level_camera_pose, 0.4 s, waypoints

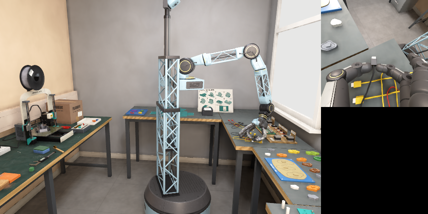R 709 599 1586, -47 79 -39, -77 -15 62, 9, tips 0 -18 159, 30 98 175, 0 13 161, -30 99 175. Base. Camera 635, 0 21 98, 100 0 0
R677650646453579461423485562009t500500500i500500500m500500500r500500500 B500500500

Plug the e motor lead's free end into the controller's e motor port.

R678643647454581464425486564000t500521486i500497502m500470478r500498501
